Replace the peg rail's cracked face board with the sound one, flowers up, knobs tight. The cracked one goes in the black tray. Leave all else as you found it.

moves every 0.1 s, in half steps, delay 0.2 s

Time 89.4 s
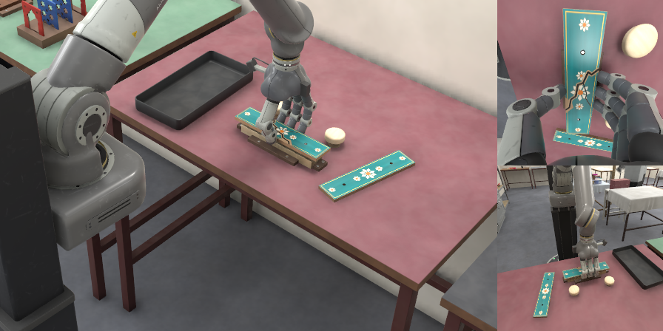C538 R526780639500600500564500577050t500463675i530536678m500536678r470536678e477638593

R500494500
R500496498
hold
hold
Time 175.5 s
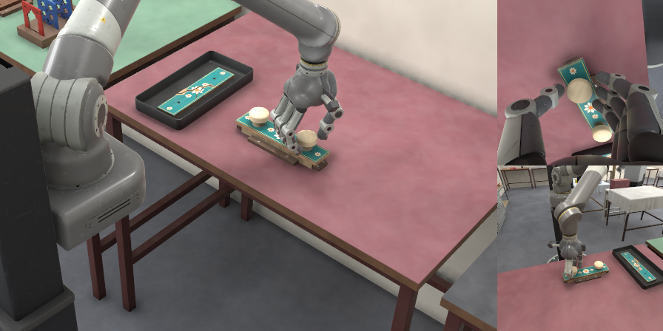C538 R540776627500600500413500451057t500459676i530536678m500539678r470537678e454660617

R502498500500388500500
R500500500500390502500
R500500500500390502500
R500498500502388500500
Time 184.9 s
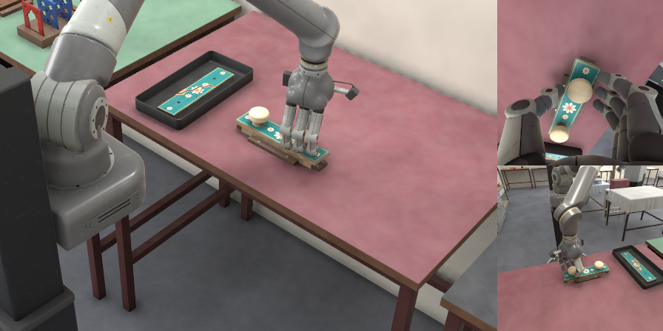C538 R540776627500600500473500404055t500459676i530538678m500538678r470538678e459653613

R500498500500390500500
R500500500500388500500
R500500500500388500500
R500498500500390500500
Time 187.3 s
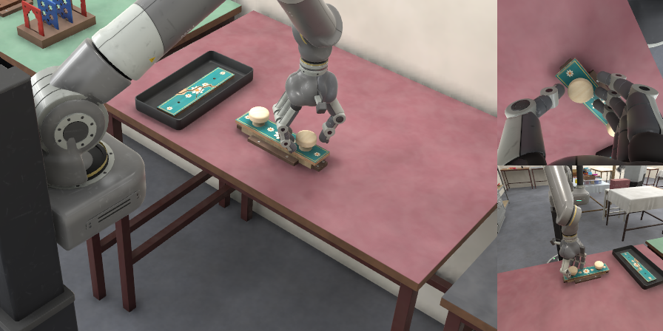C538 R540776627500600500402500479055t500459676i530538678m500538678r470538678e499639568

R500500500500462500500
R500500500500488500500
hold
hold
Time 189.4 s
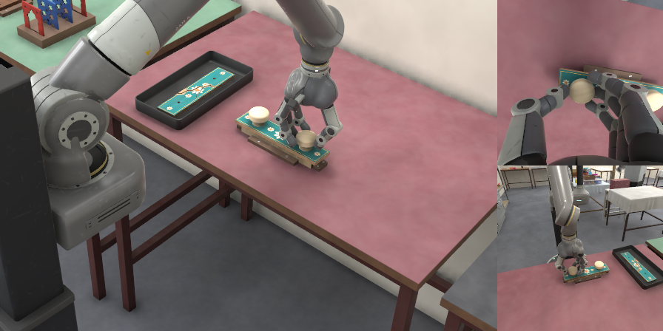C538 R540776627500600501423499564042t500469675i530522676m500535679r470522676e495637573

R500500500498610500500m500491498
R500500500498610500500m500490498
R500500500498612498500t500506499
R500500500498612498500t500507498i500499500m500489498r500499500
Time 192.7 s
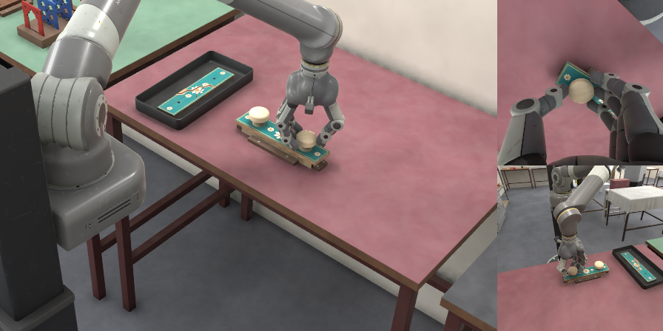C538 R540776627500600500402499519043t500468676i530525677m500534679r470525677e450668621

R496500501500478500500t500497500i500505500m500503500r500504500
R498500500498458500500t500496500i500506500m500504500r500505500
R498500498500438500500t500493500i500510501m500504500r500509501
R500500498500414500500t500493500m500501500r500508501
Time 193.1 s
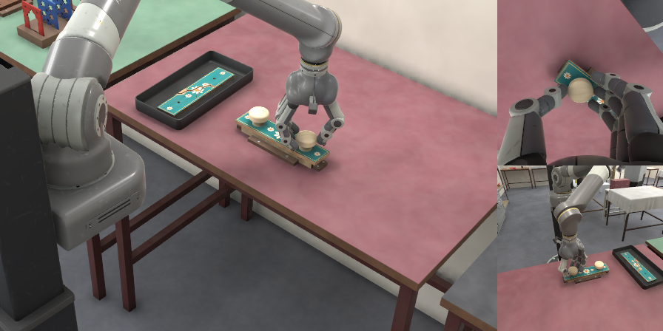C538 R540776628499600500400499505048t500465676i530528677m500536679r470528677e450667621

R501500496500396500500t500496500
R500498500500390500500t500499500i500503500m500499499r500503500
R500498500500390500500r500502500
R500500500502388500500
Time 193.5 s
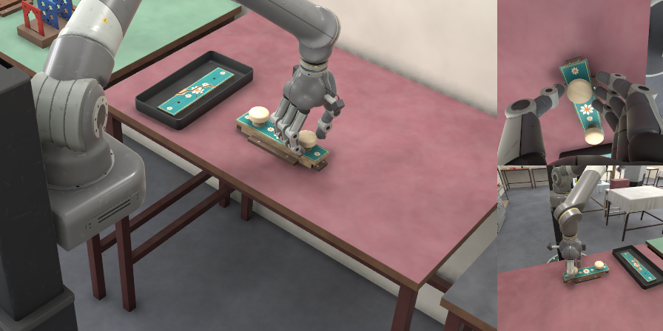C538 R540776627500600500421500439056t500459676i530537678m500538679r470536678e454659617

R502500498502388500500
R502498498500388500500
R500498500500388500500e526472473
R500500500500388500500
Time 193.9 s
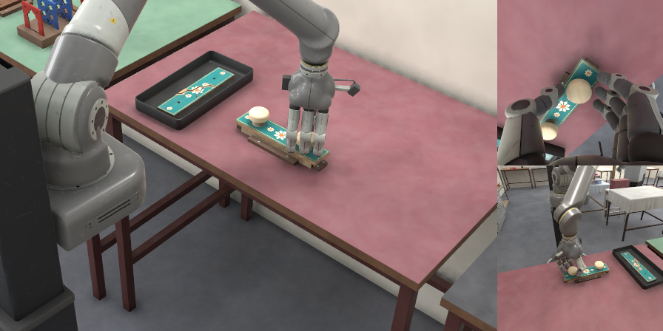C538 R540776627500600500495500400055t500459676i530538678m500538678r470538678e461650610

R500500500500388500500
R502498500502390500500
R500498500502390500500
R500500500500388500500
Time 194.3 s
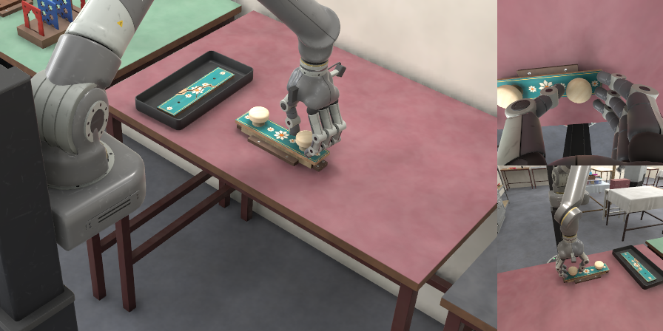C538 R540776627500600500573500432055t500459676i530538678m500538678r470538678e468644603

R500500500500388500500
R500500500500390502500
R500498500500390502500
R500500500500388500500
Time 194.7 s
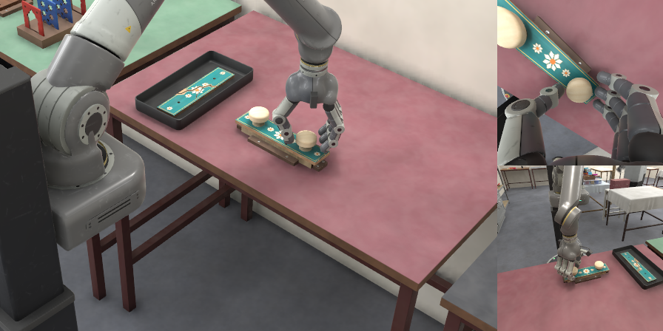C538 R540776627500600500599500512055t500459676i530538678m500538678r470538678e475639595

R500500500500388500500
R500500500500390500500
R500500502502390500500
R498500500502390502500
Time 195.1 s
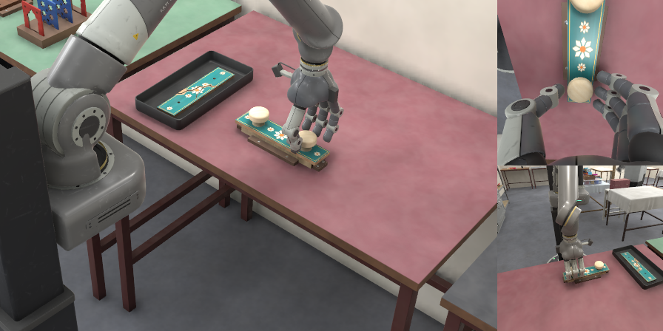C538 R540776627500600500555500583055t500459676i530538678m500538678r470538678e483637588

R498500500500388500500
R500500500500388500500
R500500500500390500500e524502474
R500500500500390500500
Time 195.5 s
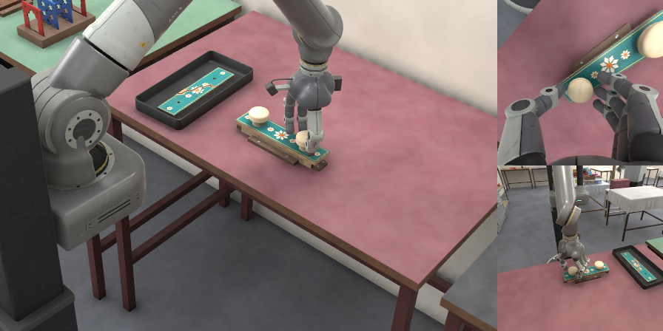C538 R540776628500600500472500596055t500459676i530538678m500538678r470538678e489637580

R498500500500388500500
R500500498500388500500
R500500498500390500500
R500500500500392500500
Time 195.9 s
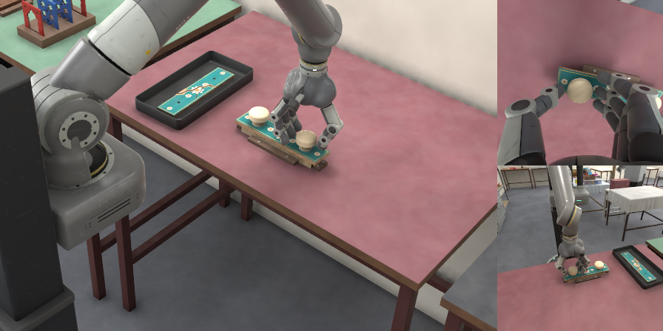C538 R540776628500600500409500541055t500459676i530538678m500538678r470538678e495637574

R498500500500394500500
R500500500500412502500
R500500498500432502500
R500500500502460500500
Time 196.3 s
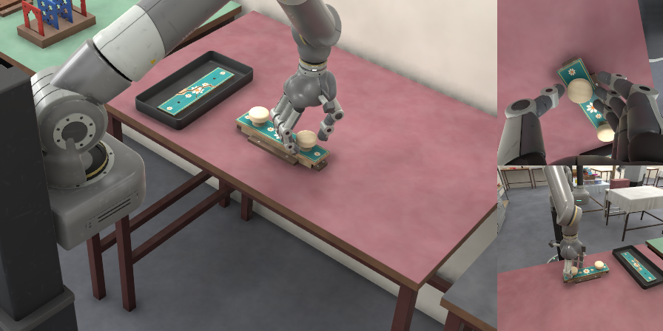C538 R540776627500600500408500461055t500459676i530538678m500538678r470538678e500639567

hold
hold
hold
hold
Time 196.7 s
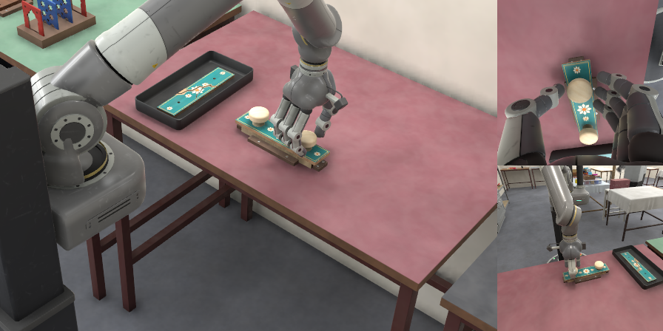C538 R540776627500600500420500440055t500459676i530538678m500538678r470538678e503640564

Rt500508500i500493500m500493500r500493500
Rt500512500i500488500m500488500r500488500
Rt500512500i500488500m500488500r500488500
R500500502500502500500t500501500i500493500m500494500r500494500
Rt500508497i500500499m500496498r500500499
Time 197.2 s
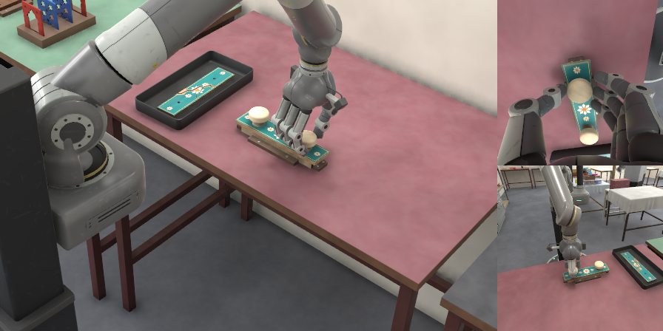C538 R540776627500600500420500440044t500465676i530530678m500532678r470530678e503640564

R502502502500502500500t500517494i500497498m500491497r500497498
R504500503500504500500t500525491i500493497m500487496r500493497
R502500502500506500500t500522492m500485496
R502500502500510500500t500520493i500493498m500479495r500493498
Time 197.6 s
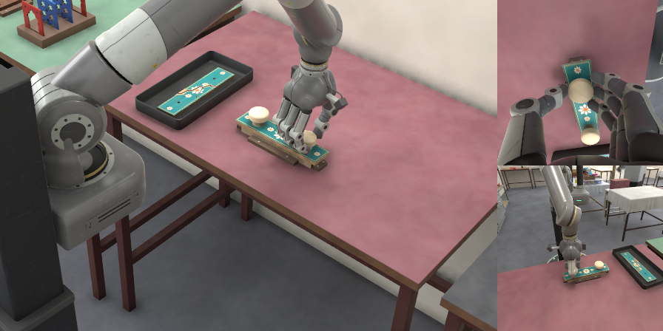C538 R540776628500600500419500441042t500469675i530526677m500534678r470526677e503641564

R502500502500518500500t500518494m500475494r500495499
R502500502500538500500t500518494m500473493r500495499
R502500500500558498500i500497500m500472493
R502500500500580498500
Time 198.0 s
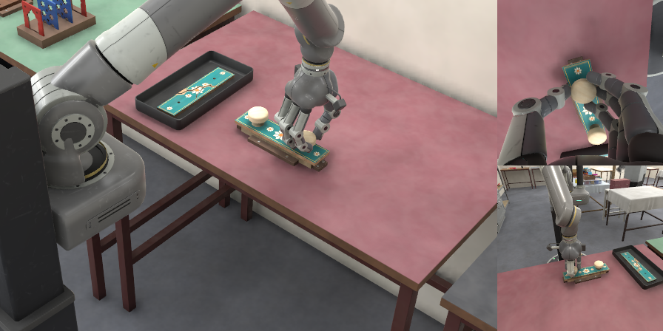C538 R541776628499600500412499452041t500473674i530519675m500537679r470519675e503641565

R500500498500598500500
R500500498500606498500
R500500500498606498500
R498500498498606498500t500520493r500498500e468490536
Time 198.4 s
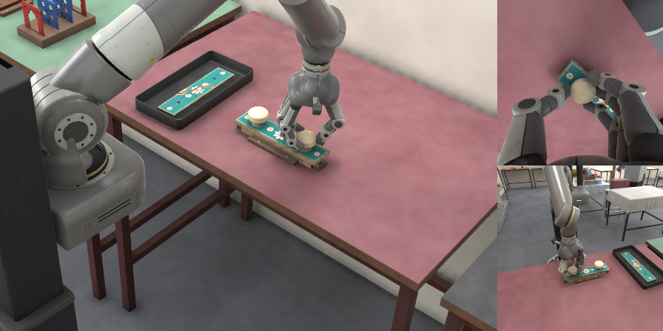C538 R541776627499600500401499515041t500472675i530518675m500536679r470518675e500639569

R498500498498606498500
R496500497498606498500
R496500497498606498500
R496500499498604500500
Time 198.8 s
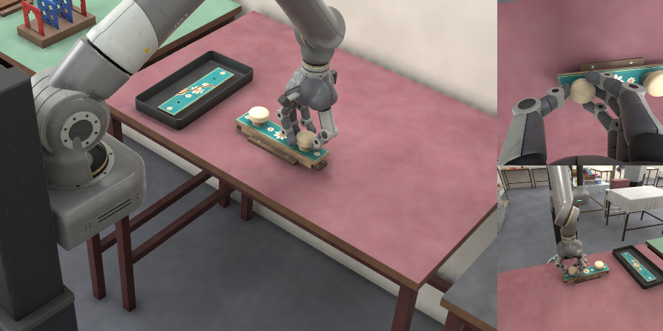C538 R540776627499600501443499582041t500472675i530517675m500536678r470517675e494637575

R496500499498604500500
R496500499498606500500
R496500501498606500500
R496500501498604500500
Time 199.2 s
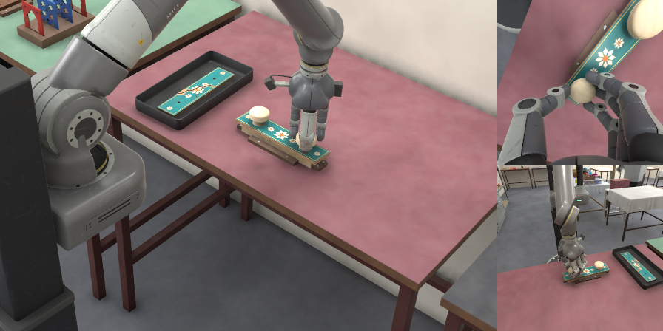C538 R540776626499600501521499598041t500472675i530517675m500536679r470517675e488636581

R496500501498604500500
R498500502498606500500e463510541
R499500504500604500500
R499500504500604500500
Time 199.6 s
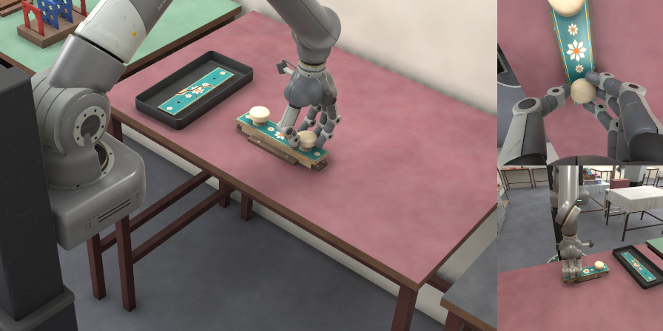C538 R539776627500600500586500552041t500472675i530517675m500536679r470517675e481637589

R500500502500606500500
R500500502500606500500
R502500502500606502500
R501502504500604502500
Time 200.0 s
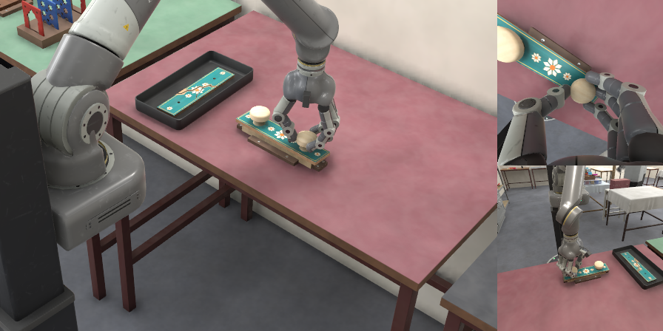C538 R539776628501600500596500473041t500472675i530517675m500536679r470517675e473639597

R503502505500604500500
R504500503500604500500
R504500503502606500500
R504500501502606500500
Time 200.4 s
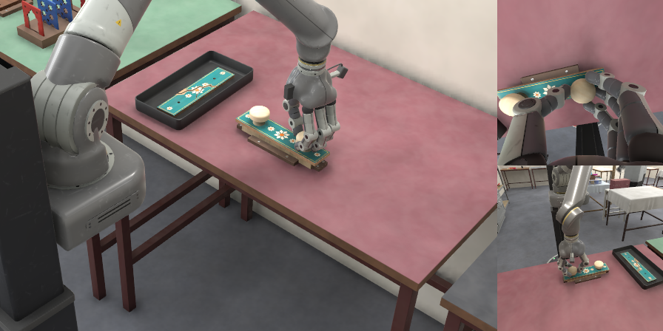C538 R539776628500600500546500411041t500472675i530517675m500536679r470517675e466645605

R504500501500604500500
R506502501500604500500
R504500501502602500500
R500500500500496500500t500519494m500471492r500497499
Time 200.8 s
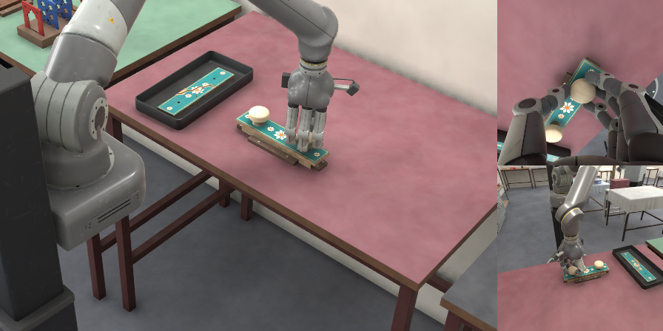C538 R540776628500600499468499405041t500472675i530517675m500537679r470518676e460652612

hold
hold
Rt500520493i500497499m500470491r500498499
hold
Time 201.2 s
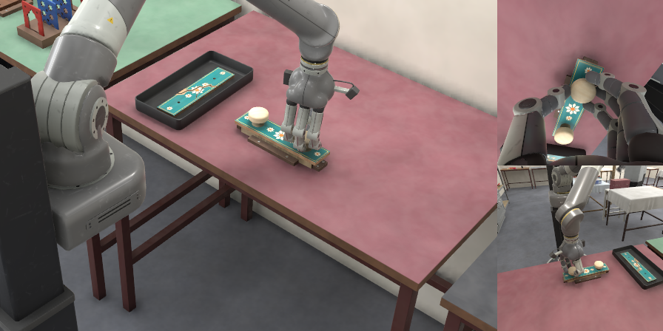C538 R540776629500600499460499408041t500473675i530518675m500537679r470517675e459654613

Rt500518494m500479495
Rt500508498i500499500m500488498r500499500
R499500496502498500500t500499500i500501500m500501500r500501500
Rt500498500i500502500m500502500r500502500
R499500496t500497500i500504500m500503500r500504500
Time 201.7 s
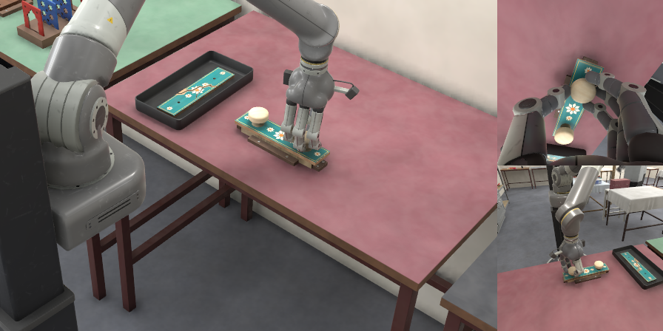C538 R540776629500600499460499408041t500472675i530517675m500537679r470517675e459653613

R499500496t500497500i500505500m500504500r500505500
Rt500491500i500516502m500508500r500516502
R498500498t500480500i500524502m500514499r500525502
R498500498t500472499i500526502m500518499r500527503
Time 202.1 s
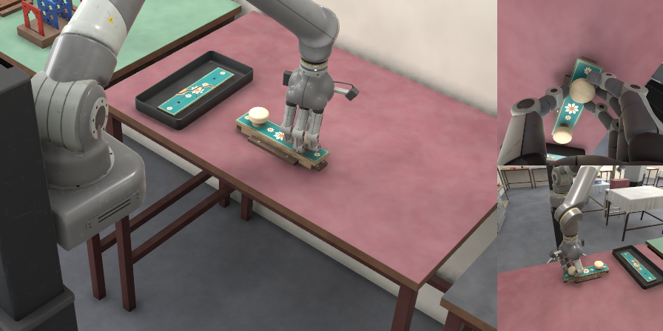C538 R540776628500600500460500408048t500468676i530521675m500540679r470520675e459653612

R498492498t500481500i500520501m500512499r500521501
R500478498t500491500m500504499
R500460500t500499500i500506500m500497499
R500444502m500496500
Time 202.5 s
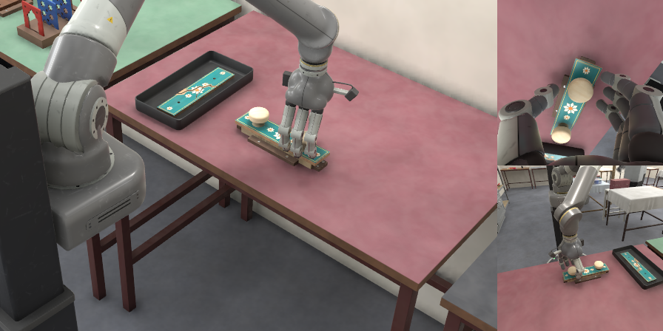C538 R540776627500600500461500408087t500446676i530547678m500556679r470547678e459652612

R490426490
R475414470r500501500
R462422455
R456442448
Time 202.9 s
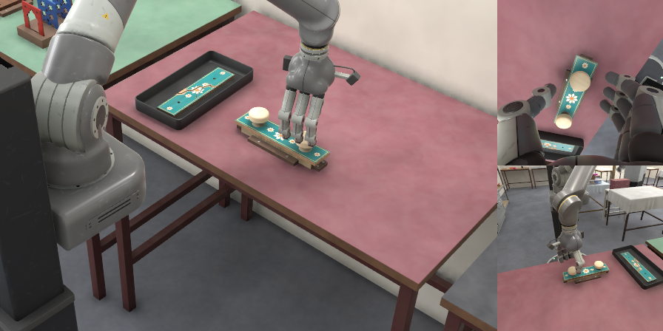C538 R538761626500600500461500408086t500444676i530553678m500553678r470552678e453640607

R462464457
R477480475
R488490487
hold
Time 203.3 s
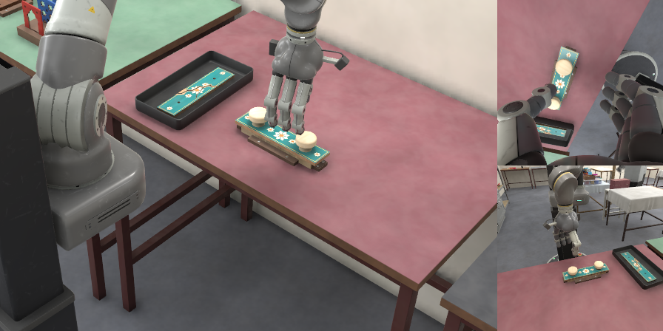C538 R530750617501600501461501408086t500444676i530553678m500553678r470553678e446631601

hold
hold
hold
hold
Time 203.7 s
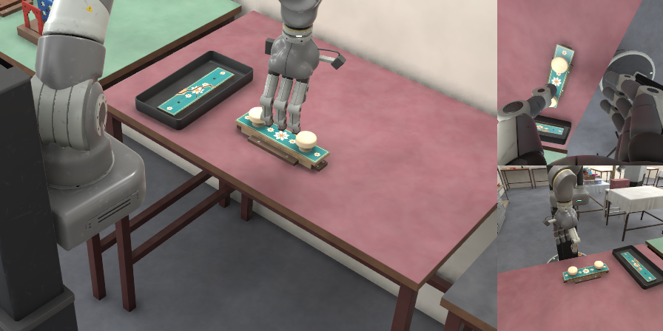C538 R529749615500600500461500408086t500444676i530553678m500553678r470553678e445629600

hold
hold
hold
hold
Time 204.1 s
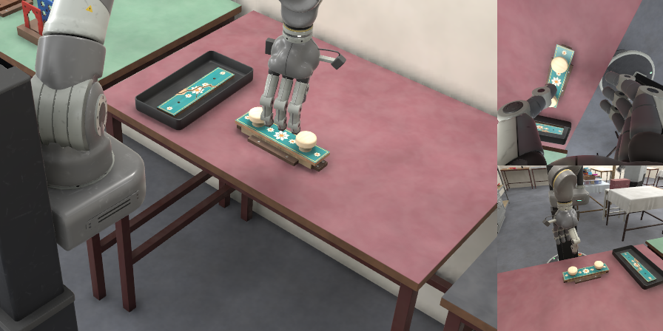C538 R529749615500600500461500408086t500444676i530553678m500553678r470553678e445629600

hold
hold
hold
hold
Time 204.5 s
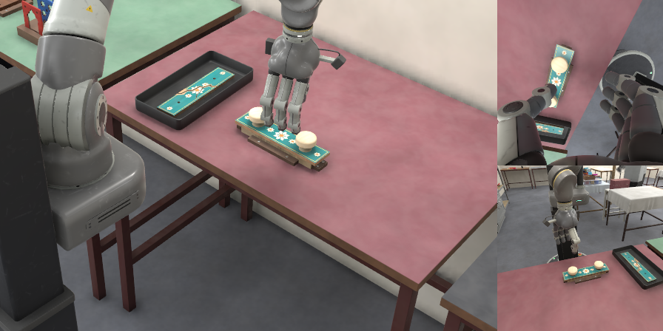C538 R529749615500600500461500408086t500444676i530553678m500553678r470553678e445629600

done
